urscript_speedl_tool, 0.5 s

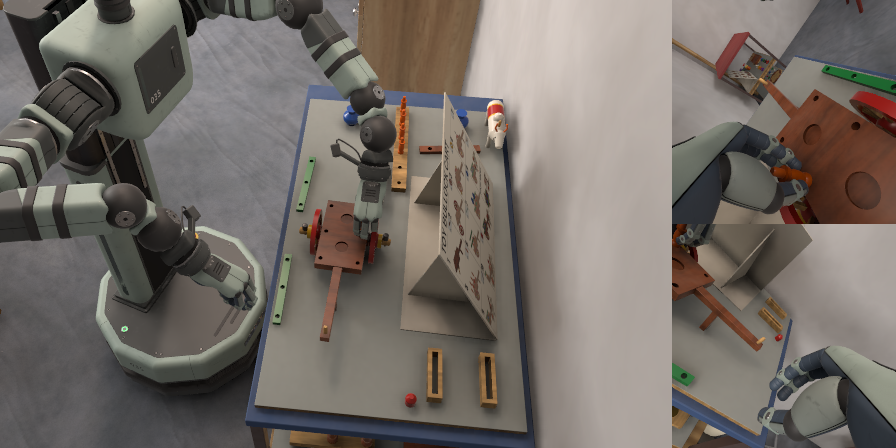R -157 986 615, 8 100 -3, 94 -8 -32, 18, tips 13 24 105, 19 55 106, 5 54 106, -9 33 55. L 71 1056 831, 2 100 1, 15 -1 99, 8, tips 13 -28 105, 20 -48 105, 5 -48 105, -8 -35 51. Base. Camera 1171, 1 78 62, 100 -2 0

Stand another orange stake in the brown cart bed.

speedl(in_tool([0.000, 0.000, 0.000, 0.00, 0.00, 0.00]), a=5) # right
rq_move(198) # right
set_thumb([0.000, 0.000, 0.000]) # right
set_index([0.000, 0.000, 0.000]) # right
set_middle([0.000, 0.000, 0.000]) # right
set_ring([0.000, 0.000, 0.000]) # right
speedl(in_tool([0.000, 0.000, 0.000, 0.00, 0.00, 0.00]), a=5) # left
rq_move(224) # left
set_thumb([-0.003, 0.014, 0.004]) # left
set_index([0.001, -0.008, 0.002]) # left
set_middle([0.000, -0.006, 0.002]) # left
set_ring([0.000, 0.000, 0.000]) # left
set_base([0.000, 0.000, 0.000])
